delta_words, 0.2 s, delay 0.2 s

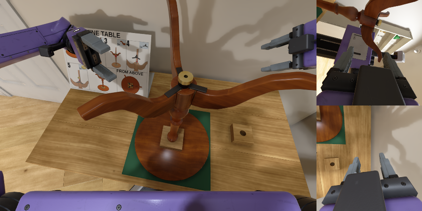R 311 291 341, -30 79 53, -3 -56 83, 52. L -135 277 302, 75 -2 -66, 5 -100 8, 80. Base. Head 0 58. Camera 639, 0 85 53, 100 0 0

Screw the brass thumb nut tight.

R right 2 away 1 tipaway 0 L right 0 B500500500
